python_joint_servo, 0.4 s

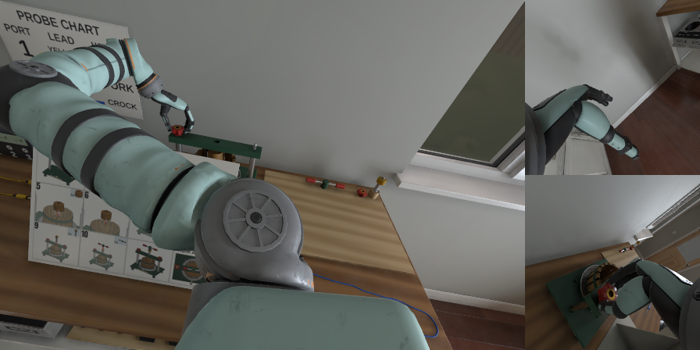R joints 106 37 112 71 -110 -96 112, 331 -658 1005, 0 0 -100, -96 -29 0, 27, tips 12 19 104, 19 57 105, 3 59 105. L joints -15 92 49 125 115 -93 62, 396 396 1073, 0 0 -100, -100 0 0, 81, tips 13 10 103, 18 -89 104, 3 -89 105. Torso joints 210. Base. Head -85 38. Camera 88 -87 1344, -4 -78 -62, -98 -9 17
right.servo_j([1.844, 0.643, 1.954, 1.244, -1.927, -1.678, 1.957])
right.gripper.move(0.027)
right.move_thumb(0.012, 0.019, 0.104)
right.move_index(0.019, 0.057, 0.105)
right.move_middle(0.003, 0.059, 0.105)
left.servo_j([-0.267, 1.599, 0.863, 2.186, 2.004, -1.626, 1.078])
left.gripper.move(0.081)
left.move_thumb(0.013, 0.010, 0.103)
left.move_index(0.018, -0.089, 0.104)
left.move_middle(0.003, -0.089, 0.105)
torso.move(0.210)
base.move(0.000, 0.000, 0.000)
head.move(-1.483, 0.663)

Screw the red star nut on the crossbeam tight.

right.servo_j([1.845, 0.646, 1.956, 1.241, -1.927, -1.687, 1.971])
right.gripper.move(0.033)
right.move_thumb(0.012, 0.015, 0.104)
right.move_index(0.020, 0.061, 0.105)
right.move_middle(0.003, 0.062, 0.105)
left.servo_j([-0.267, 1.600, 0.863, 2.185, 2.004, -1.625, 1.077])
head.move(-1.482, 0.663)
